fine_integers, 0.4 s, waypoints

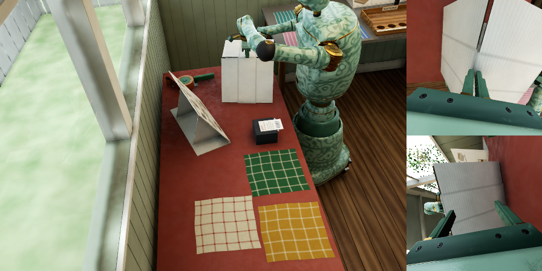R 379 -308 134, 45 89 1, 1 0 -100, 90. L 431 -52 253, -4 -18 -98, -17 -97 18, 6. Base. Camera 607 1687 1353, 6 -72 -70, -99 3 -11
37866,-30828,13389,-15339,3574,-3736,9027,43065,-5225,25283,29517,-2514,-369,589,0,0,0

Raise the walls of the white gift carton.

37872,-30837,13377,-15342,3575,-3733,9027,42732,-7134,24185,29523,-2514,-392,794,26,-16,-2
